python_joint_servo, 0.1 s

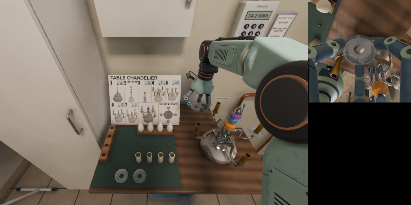R joints 0 20 76 0 75 91, 522 6 219, -2 1 -100, 0 -100 -1, 51, tips 0 -34 146, 29 17 146, -28 16 146. Torso joints 220. Base. Head 0 41. Camera 60 210 636, 75 0 -66, 0 -100 0
arm.servo_j([-0.007, 0.347, 1.330, 0.007, 1.307, 1.581])
arm.gripper.move(0.051)
arm.move_thumb(0.000, -0.034, 0.146)
arm.move_index(0.029, 0.017, 0.146)
arm.move_middle(-0.028, 0.016, 0.146)
torso.move(0.220)
base.move(0.000, 0.000, 0.000)
head.move(0.000, 0.716)

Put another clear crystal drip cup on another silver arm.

arm.servo_j([0.085, 0.397, 1.223, 0.016, 1.362, 1.489])
arm.gripper.move(0.036)
arm.move_thumb(0.000, -0.023, 0.144)
arm.move_index(0.015, 0.010, 0.141)
arm.move_middle(-0.015, 0.009, 0.142)
